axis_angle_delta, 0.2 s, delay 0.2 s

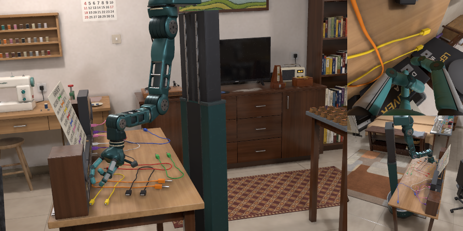R 493 142 42, 67 24 -70, 66 24 71, 35, tips 0 30 106, 21 12 152, -21 12 153. Base. Camera 1009 1494 628, -53 -82 -23, -83 55 -5

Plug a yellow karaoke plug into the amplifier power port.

position: 0.0 -0.2 -1.7; rotation: 0.21 -0.27 -0.94 0.4; gripper: 3.4; thumb: 0.0 0.0 0.0; index: 0.0 0.0 -0.1; middle: 0.0 0.0 -0.1
